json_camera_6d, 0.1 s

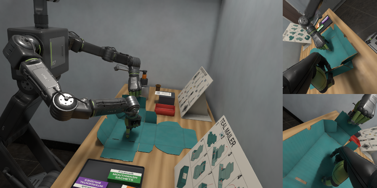R -63 197 1192, -8 94 33, 12 -32 94, 46, tips 15 5 123, 15 89 124, 6 44 75, -10 40 66, -22 39 60. L -54 36 1348, 1 89 45, -3 -45 89, 0, tips 16 -32 108, 20 -46 106, 6 -44 67, -9 -40 59, -21 -39 54. Base. Camera 1394, 8 -94 -32
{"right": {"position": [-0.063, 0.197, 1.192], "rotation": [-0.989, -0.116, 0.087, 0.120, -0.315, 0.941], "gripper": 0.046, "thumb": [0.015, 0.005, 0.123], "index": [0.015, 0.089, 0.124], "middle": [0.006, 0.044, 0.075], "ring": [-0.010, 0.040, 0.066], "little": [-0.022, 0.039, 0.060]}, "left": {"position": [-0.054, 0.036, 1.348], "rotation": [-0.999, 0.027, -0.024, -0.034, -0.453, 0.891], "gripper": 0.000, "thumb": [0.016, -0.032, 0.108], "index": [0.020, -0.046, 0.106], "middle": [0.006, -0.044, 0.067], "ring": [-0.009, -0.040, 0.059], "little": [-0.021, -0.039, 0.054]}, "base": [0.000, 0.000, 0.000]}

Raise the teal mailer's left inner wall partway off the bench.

{"right": {"position": [-0.068, 0.213, 1.196], "rotation": [-0.989, -0.124, 0.086, 0.122, -0.319, 0.940], "gripper": 0.031, "thumb": [0.015, 0.015, 0.123], "index": [0.014, 0.088, 0.125], "middle": [0.007, 0.044, 0.074], "ring": [-0.010, 0.040, 0.066], "little": [-0.021, 0.039, 0.059]}, "left": {"position": [-0.056, 0.041, 1.315], "rotation": [-0.997, 0.044, -0.067, -0.080, -0.582, 0.809], "gripper": 0.000, "thumb": [0.019, -0.045, 0.099], "index": [0.023, -0.032, 0.095], "middle": [0.006, -0.044, 0.064], "ring": [-0.009, -0.041, 0.058], "little": [-0.021, -0.040, 0.052]}, "base": [0.000, 0.000, 0.000]}
